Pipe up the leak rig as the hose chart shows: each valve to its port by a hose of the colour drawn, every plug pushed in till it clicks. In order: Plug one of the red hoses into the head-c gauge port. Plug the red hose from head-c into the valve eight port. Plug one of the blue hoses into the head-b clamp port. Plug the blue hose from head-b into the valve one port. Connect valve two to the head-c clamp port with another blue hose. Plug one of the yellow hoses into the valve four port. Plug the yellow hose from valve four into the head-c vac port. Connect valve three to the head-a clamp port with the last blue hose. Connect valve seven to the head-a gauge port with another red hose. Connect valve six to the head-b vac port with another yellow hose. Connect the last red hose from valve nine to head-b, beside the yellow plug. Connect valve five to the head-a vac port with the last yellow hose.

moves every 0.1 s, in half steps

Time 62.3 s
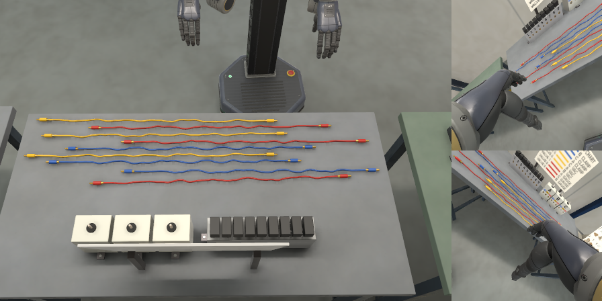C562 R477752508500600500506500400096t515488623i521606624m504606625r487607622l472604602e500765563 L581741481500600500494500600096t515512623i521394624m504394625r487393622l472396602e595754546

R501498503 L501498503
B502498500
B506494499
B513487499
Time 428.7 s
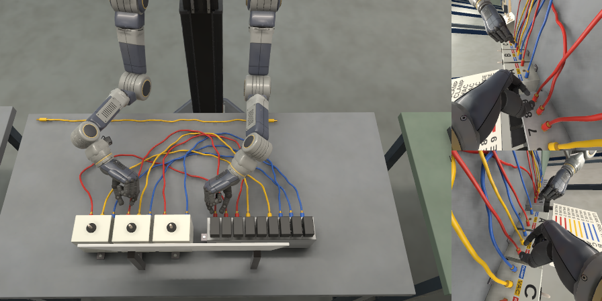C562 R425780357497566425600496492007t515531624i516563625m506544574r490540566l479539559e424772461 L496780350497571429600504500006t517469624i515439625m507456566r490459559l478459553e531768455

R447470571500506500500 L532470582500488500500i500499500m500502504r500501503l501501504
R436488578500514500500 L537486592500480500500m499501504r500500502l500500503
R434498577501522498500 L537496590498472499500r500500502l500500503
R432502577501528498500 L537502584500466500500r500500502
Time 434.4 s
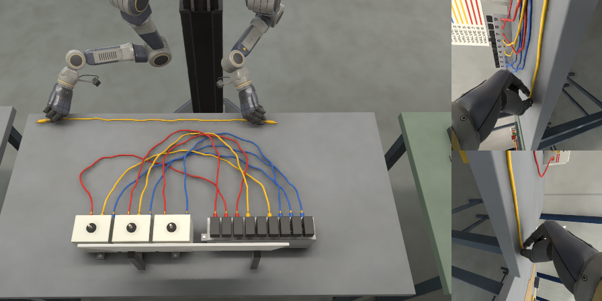C562 R344798443430568480523496403000t514538625i516554626m506544571r490540563l479539557e439780508 L538798441571568480524504597000t515461623i517444625m506455563r490457556l478458551e547765543

Rm500500497l500500498 Lt502478491i503523489
Rm500500497r500500497l500500498
R500498500m500500497l500500498 L501500503
R500496500m500500497r500501497l500501498 L501496503
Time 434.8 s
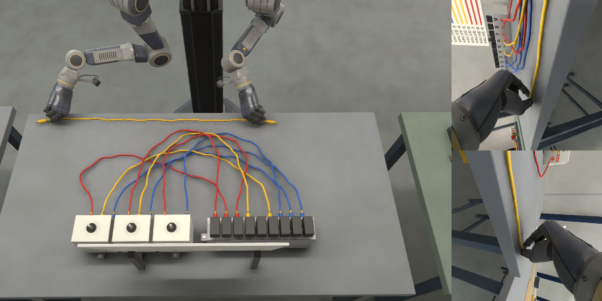C562 R344798443430568480523496403000t514538625i516554626m506544567r491540559l479540553e439780508 L537798441571568480524504597000t515461623i517444625m506455563r490457556l478458551e547765544

R500494500t504528488i506472487m500500497l500501498 Lt503479492i504522490
Rt503520492i504479492m501500497r499501498 Lt502487495i502515494
R499494502t502516494i503484494m500501498r499501498l500501499 L502496501t502491497i502511496
R499492502l500501499 L502492501
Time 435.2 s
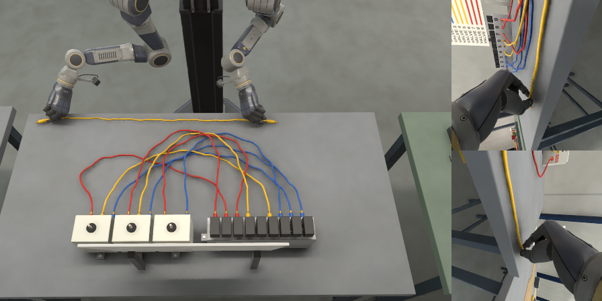C562 R344797443430568480523496403000t514537626i517553626m506544563r490542556l478541551e439780508 L537797441571568480524504597000t515462623i516444625m506455563r490457556l478458551e547765544

Rr500501499
Rr500502499
Lt501491497
Rt501517495
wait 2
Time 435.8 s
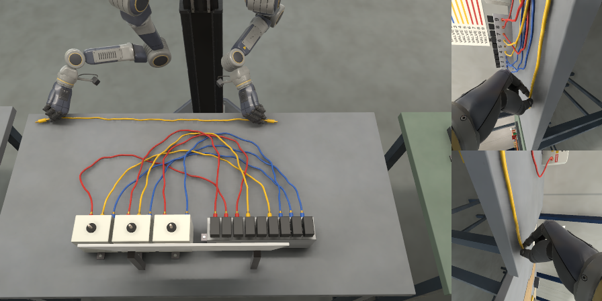C562 R344796443430568480523496403000t515538625i517554626m506545563r490543556l478542551e438780507 L537796441571568480524504597000t515462623i516444625m506455563r490457556l478458551e547765543

hold
R508496496500496500500 L508496494500502500500
R518492489499490502500 L518492485500506500500
R537490478499484504500 L534492469501508498500
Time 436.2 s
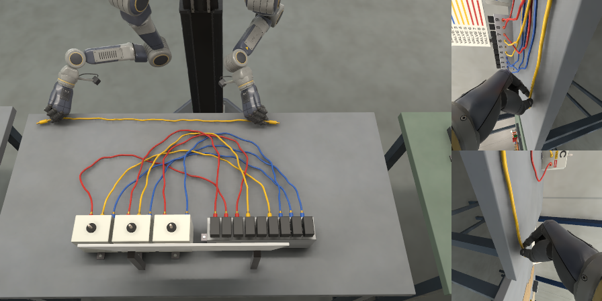C562 R347795442430568477528496404000t515538625i517555627m506545563r490543556l478542551e439780508 L540795438570568478526503596000t515462623i516444625m506455563r490457556l478458551e547765543

R555492468499478502500 L547492453499512497500t502489497i502512496
R573492459499476502500t501517494i502482493 L558492435499514497500
R583494454499474502500t501516494i502483494 L561492425499514497500t502487495i502515494
R588494451499476502500 L559492418499516497500t502484494i503518493
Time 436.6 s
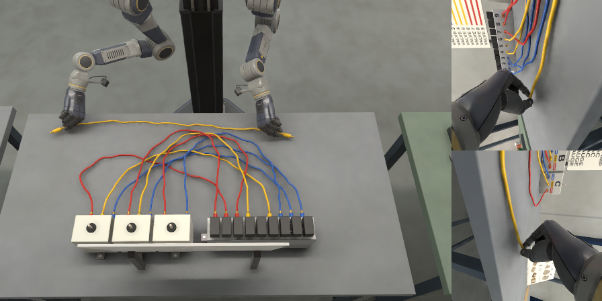C562 R360794433434567466543496410000t514539625i516555627m506545563r490543556l478542551e441778515 L551794426570566473534503594000t515462624i517444625m506455563r490457556l478458551e545769538

R590496452499478502500 L553492417498516499500t502481492i503520491
R592496453498478499500 L547492417498516499500t502479492i503522490
R589494454498480499500 L542492419498518499500t501476490i500524488
R589494454498478499500 L535494421498520499500
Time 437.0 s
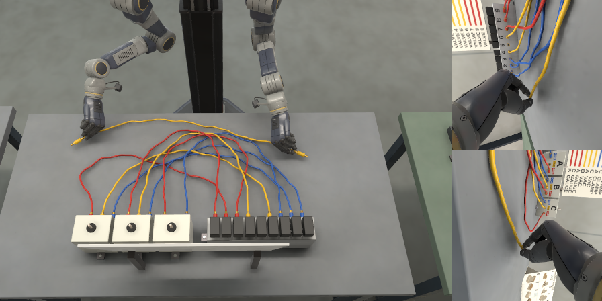C562 R383793421440566454558496419000t514537625i516554626m506545563r490543556l478542551e441776522 L562792405566566463547503588000t515462624i517445625m506455563r490457556l478458551e541777522

R589492454497476501500 L530494423498522499500
R589492454499474502500 L522494427498526499500i504525488
R587492453500470500500 L515492431498530499500
R586492451498466499500 L507488435499534497500
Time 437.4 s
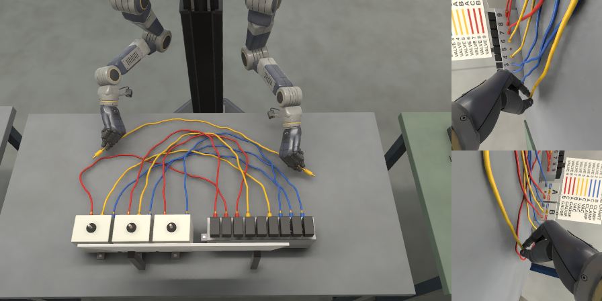C562 R400791411449565444572496430000t514537625i516554626m506545563r490543556l478542551e437777522 L566791390558565452561504579000t515462624i517445625m506455563r490457556l478458551e532781503

R584492450498464499500 L499484441497536497500
R583490448498462499500 L488478448497536497500t503476490
R581486447497462501500 L480474453497536497500
R580482444497462501500 L472476459497536497500
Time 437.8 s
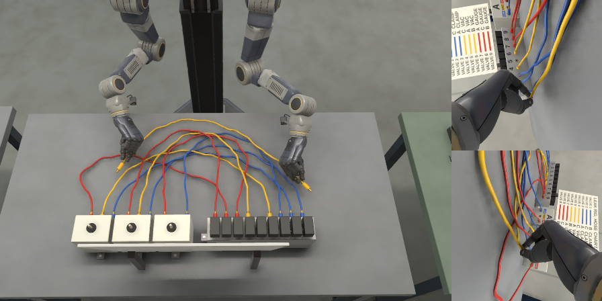C562 R419789399466564431588496453000t514537625i516554626m506545563r490543556l478542551e432780513 L563787377545563437580504560000t515461624i517445626m506455563r490457556l478458551e527780484

R578480444496464501500t502518494i503483494 L465484465496536499500e492484441
R577482441496464501500 L455490470498536499500t503479491i504522490
R577486441498464499500t501517494i502484494 L448492474500536500500t502482493i503520492
R575490439498466499500t501520493i501482493 L441494480500534500500t501489496i502513495m500499499
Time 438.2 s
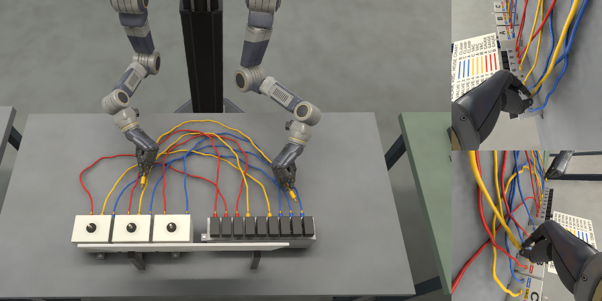C562 R439786383488563423598496482000t515537626i518553626m506545563r490543556l478542551e429781497 L552784369524562425594504533000t516462624i518445626m506455563r490457556l478458551e526777473

R575492439498470499500t501523492i502480492 L434496482498534499500
R577492439498472499500t502525490i503478490 L431498485500534500500
R576490437498476499500t503528489i505475489 L431498485500532500500
R567496438498480499500t503530487i505472487 L437504481500528500500m500500501
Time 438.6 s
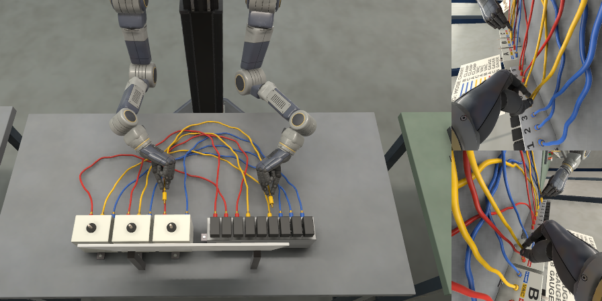C562 R456784369503562422600496501000t515538625i517554626m506545563r490543556l478542551e428779479 L536784365505562421600503509000t515462624i516445626m506454562r490457556l478458551e526775468

R553502442500486500500t503530487i505470486 L446510478502524501500
R536508455502492501500 L465512478504514501500
R518512470503496499500 L480514483504508501500
R508512484t503528489i505475489 L491512489
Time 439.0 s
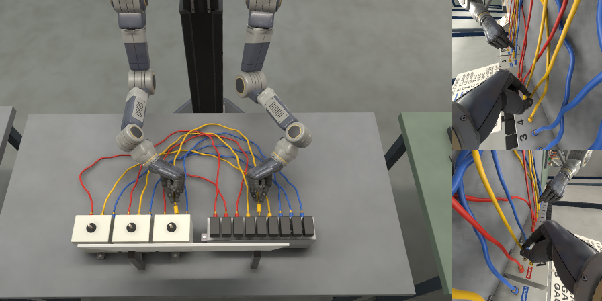C562 R463787359508563423600496507000t515538625i516553626m506545563r490543556l478542551e428775468 L529788360497564423600504499000t515462624i516445626m506454563r490457556l478458551e526772463

R501510492500500500500t502520493i503482493 L498508493
Rt502517495i503485495
hold
Rt501517494
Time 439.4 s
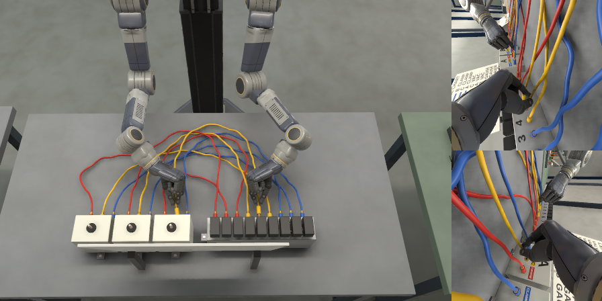C562 R463788359508563423600496507000t516538626i518554627m506545563r490543556l478542551e428775467 L529789359497563423600504499000t515462624i516445626m506454563r490457556l478458551e526772462

hold
hold
hold
hold
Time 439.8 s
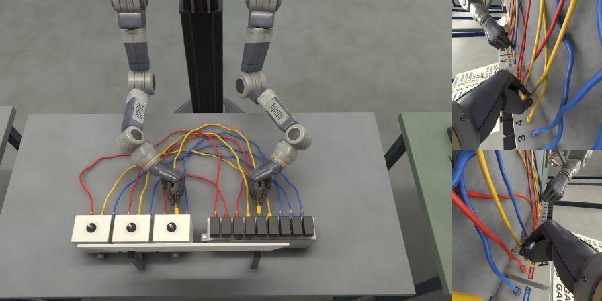C562 R463788359508563423600496507000t516538626i519554626m506545563r490543556l478542551e428775467 L529789359497563423600504499000t515462624i516445626m506454563r490457556l478458551e526772462

L497498501
hold
R497498501
L499498504
